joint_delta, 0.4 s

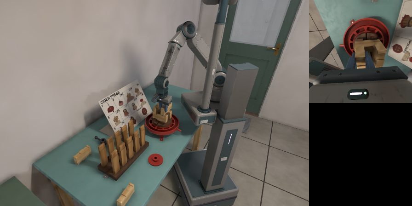R joints -67 37 42 118 -39 51 1, 9 399 204, 14 -14 -98, 71 70 0, 26. Torso joints 597. Base. Camera -982 698 894, 83 -20 -53, -22 -97 1

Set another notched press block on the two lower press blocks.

R492513488502486487510474 B500500500
